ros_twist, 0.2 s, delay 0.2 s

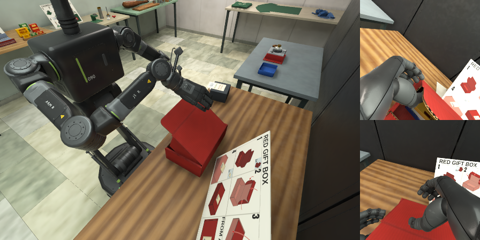R 528 133 280, 5 53 -85, 100 -1 6, 56, tips 15 11 125, 21 83 126, 4 83 126, -13 83 121, -27 85 109. L 498 237 176, 73 -61 -31, -64 -77 0, 26, tips 15 -27 124, 21 -67 125, 4 -68 125, -12 -68 122, -28 -70 109. Base. Camera 754 -369 712, -39 59 -71, 84 54 -1

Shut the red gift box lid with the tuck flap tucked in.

right_twist: {linear: {x: -0.010, y: -0.002, z: -0.008}, angular: {x: -0.01, y: 0.03, z: -0.02}}
right_gripper: {position: 0.056}
right_thumb: {thumb_x: 0.000, thumb_y: 0.000, thumb_z: 0.000}
right_index: {index_x: 0.000, index_y: 0.000, index_z: 0.000}
right_middle: {middle_x: 0.000, middle_y: 0.000, middle_z: 0.000}
right_ring: {ring_x: 0.000, ring_y: 0.000, ring_z: 0.000}
right_little: {little_x: 0.000, little_y: 0.000, little_z: 0.000}
left_twist: {linear: {x: 0.021, y: 0.001, z: 0.021}, angular: {x: 0.00, y: 0.00, z: 0.04}}
left_gripper: {position: 0.027}
left_thumb: {thumb_x: -0.003, thumb_y: 0.024, thumb_z: 0.004}
left_index: {index_x: 0.000, index_y: -0.005, index_z: 0.000}
left_middle: {middle_x: 0.000, middle_y: 0.000, middle_z: 0.000}
left_ring: {ring_x: 0.000, ring_y: 0.000, ring_z: 0.000}
left_little: {little_x: 0.000, little_y: 0.000, little_z: 0.000}
cmd_vel: {linear: {x: 0.000, y: 0.000}, angular: {z: 0.00}}
